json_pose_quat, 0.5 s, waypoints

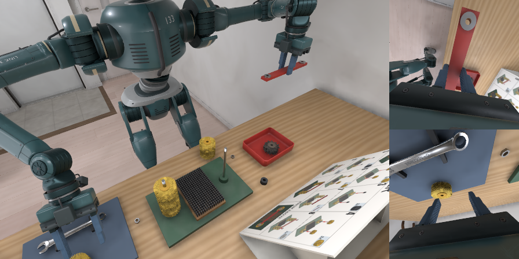R 516 -380 69, 61 -4 -79, 6 100 0, 67. L 337 413 227, -1 0 -100, 100 6 -1, 28. Base. Camera 804 -205 571, -68 32 -66, 48 88 -6
{"right": {"position": [0.516, -0.380, 0.069], "rotation": [0.321, 0.029, 0.947, -0.012], "gripper": 0.067}, "left": {"position": [0.337, 0.413, 0.227], "rotation": [0.003, -0.686, -0.728, 0.001], "gripper": 0.028}, "base": [0.000, 0.000, 0.000]}

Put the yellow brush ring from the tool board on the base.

{"right": {"position": [0.530, -0.415, 0.066], "rotation": [0.319, 0.046, 0.946, -0.018]}, "left": {"position": [0.337, 0.413, 0.228], "gripper": 0.000}}
